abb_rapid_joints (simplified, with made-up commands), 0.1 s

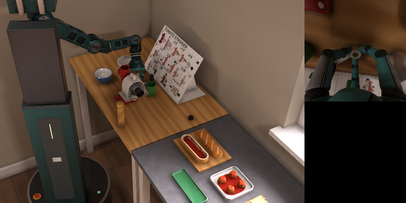R joints 64 42 42 -37 -99 -69, 236 -467 878, 0 0 -100, 100 8 0, 20, tips 0 -18 151, 16 9 151, -16 9 151. Torso joints 765. Base. Camera -1753 -384 2335, 77 -7 -63, -9 -100 0
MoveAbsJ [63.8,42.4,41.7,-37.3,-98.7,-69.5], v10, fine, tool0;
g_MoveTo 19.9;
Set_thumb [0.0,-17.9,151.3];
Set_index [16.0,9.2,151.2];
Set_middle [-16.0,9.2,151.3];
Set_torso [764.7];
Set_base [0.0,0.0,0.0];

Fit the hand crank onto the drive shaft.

MoveAbsJ [63.8,42.4,41.8,-37.3,-98.8,-69.5], v10, fine, tool0;
g_MoveTo 4.9;
Set_thumb [0.0,5.1,138.3];
Set_index [-14.0,-7.8,130.3];
Set_middle [13.0,-7.8,130.3];
Set_base [0.2,0.0,0.0];
